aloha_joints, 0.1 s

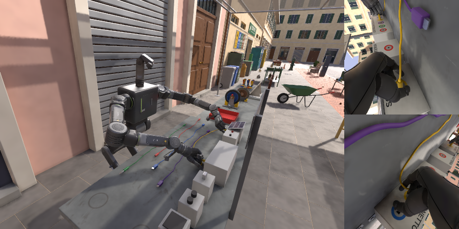R joints 83 47 -98 96 43 -23 -49, 627 -165 30, 91 -11 -40, -5 93 -37, 15, tips 15 26 125, 15 68 126, 6 44 75, -10 40 66, -21 39 60. L joints 57 62 -59 80 123 -35 -125, 620 343 43, 83 -1 -56, 2 100 0, 13, tips 15 -27 124, 15 -68 126, 7 -43 74, -10 -40 66, -21 -39 59. Torso joints 270. Base. Camera 855 -922 653, -47 80 -38, 85 53 5
[0.999, 1.076, -1.033, 1.388, 2.152, -0.616, -2.188, 0.14, 0.015, -0.027, 0.124, 0.015, -0.068, 0.126, 0.007, -0.043, 0.074, -0.010, -0.040, 0.066, -0.021, -0.039, 0.059, 1.445, 0.817, -1.715, 1.673, 0.747, -0.408, -0.855, 0.15, 0.015, 0.026, 0.125, 0.015, 0.068, 0.126, 0.006, 0.044, 0.075, -0.010, 0.040, 0.066, -0.021, 0.039, 0.060, 0.270, 0.000, 0.000, 0.000]

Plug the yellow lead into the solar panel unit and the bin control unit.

[0.999, 1.076, -1.033, 1.387, 2.152, -0.616, -2.188, 0.14, 0.016, -0.027, 0.124, 0.015, -0.068, 0.126, 0.007, -0.043, 0.074, -0.010, -0.041, 0.066, -0.021, -0.039, 0.060, 1.440, 0.819, -1.709, 1.678, 0.740, -0.415, -0.847, 0.15, 0.015, 0.026, 0.124, 0.015, 0.068, 0.126, 0.006, 0.043, 0.075, -0.010, 0.040, 0.066, -0.021, 0.039, 0.060, 0.270, 0.000, 0.000, 0.000]
